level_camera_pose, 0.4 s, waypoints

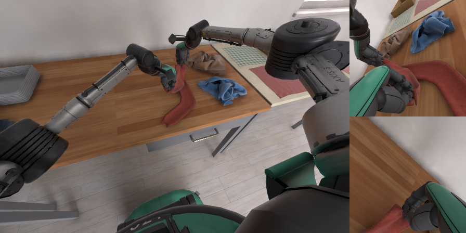R 49 386 645, 1 100 0, -38 0 93, 0, tips 16 48 121, 20 59 126, 5 54 124, -13 51 122, -28 52 109. L -10 390 446, 2 100 5, -64 5 -77, 0, tips 16 -50 120, 23 -58 127, 4 -51 123, -13 -49 122, -28 -51 109. Base. Head -20 46. Camera 1270, 4 80 59, 100 -5 0
R512597411501600500462500593000t500500500i500500500m500500500r500500500l500500500 L498597362502600505436505423000t500500500i500500500m500500500r500500500l500500500 B500500500 E500500

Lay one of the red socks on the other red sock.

R512596411t503522488i500480492m500494497 L498597361t502480489i496522491m501505497 B406517483
